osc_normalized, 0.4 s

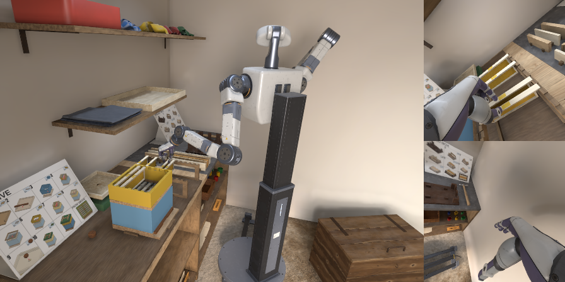R 413 -470 462, 0 0 -100, 100 0 0, 96, tips 15 -12 123, 21 106 124, 4 106 125, -13 107 122, -28 104 102. L 305 482 171, 0 0 -100, -71 -70 0, 7, tips 15 -31 124, 15 -63 126, 6 -44 74, -10 -40 66, -21 -39 59. Base. Camera -990 971 835, 80 -49 -36, -50 -86 5

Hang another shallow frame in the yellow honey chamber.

[0.000, 0.000, 0.000, 0.000, 0.000, 0.000, -1.00, 0.000, 0.000, 0.000, 0.000, 0.000, 0.000, 0.000, 0.000, 0.000, 0.000, 0.000, 0.000, 0.000, 0.000, 0.000, 0.027, -0.029, -0.117, 0.000, 0.000, 0.000, 0.85, 0.000, 0.000, 0.000, 0.000, 0.000, 0.000, 0.000, 0.000, 0.000, 0.000, 0.000, 0.000, 0.000, 0.000, 0.000, 0.000, 0.000, 0.000]
